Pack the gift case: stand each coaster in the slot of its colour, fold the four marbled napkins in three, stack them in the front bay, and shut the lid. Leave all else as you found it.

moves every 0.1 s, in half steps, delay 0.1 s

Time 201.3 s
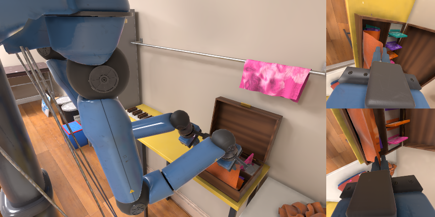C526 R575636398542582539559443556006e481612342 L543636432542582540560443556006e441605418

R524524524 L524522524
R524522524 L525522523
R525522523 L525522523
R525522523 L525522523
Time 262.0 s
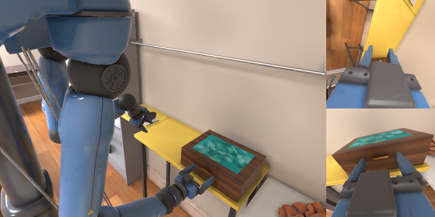C526 R545651404574501567567500426091e451608319 L482627459531582548544442569051e391611421

R460482463 L500500500500498500528
R470484471
R481490482
R492496491
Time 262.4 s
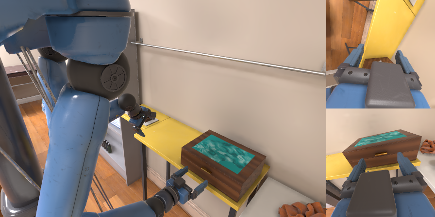C526 R536648396574501567567500426093e443604312 L481627459531582548544443569094e391611421

hold
L500500500
hold
hold
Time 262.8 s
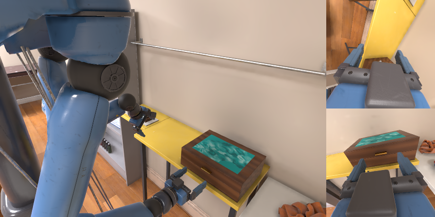C526 R535647395574501567567500426093e442603311 L481627459531582548544443569094e391611421

hold
hold
hold
hold
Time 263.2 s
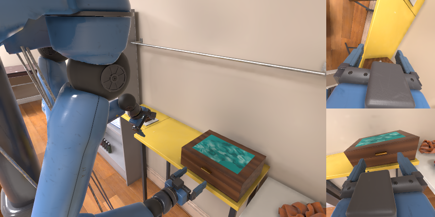C526 R535647395574500567567500426093e442603311 L481627459531582548544443569094e391611421

hold
hold
hold
hold
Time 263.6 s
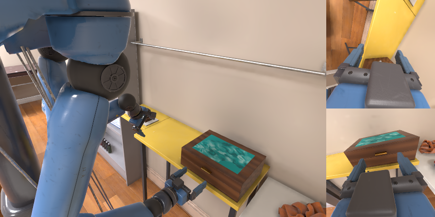C526 R535647395574500567567500426093e442603311 L481627459531582548544443569094e391611421

done
